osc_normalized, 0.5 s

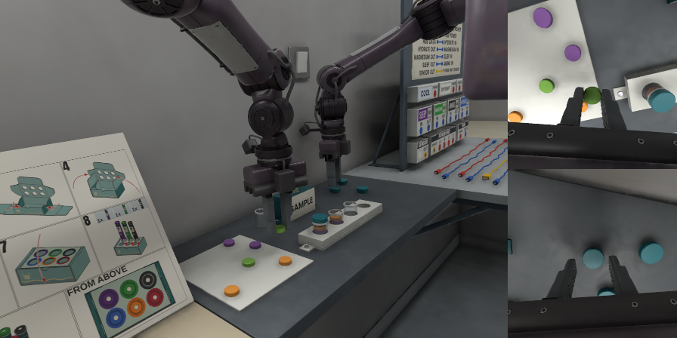R 543 -235 39, 0 0 -100, 28 -96 0, 42. L 424 139 60, 1 0 -100, -32 -95 0, 23. Base. Camera -10 601 324, 71 -67 -23, -70 -71 -9

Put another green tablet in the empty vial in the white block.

[0.001, -0.005, -0.002, 0.000, 0.000, 0.000, 0.23, -0.096, -0.682, 0.148, 0.000, 0.000, 0.000, 0.64, 0.000, 0.000, 0.000]
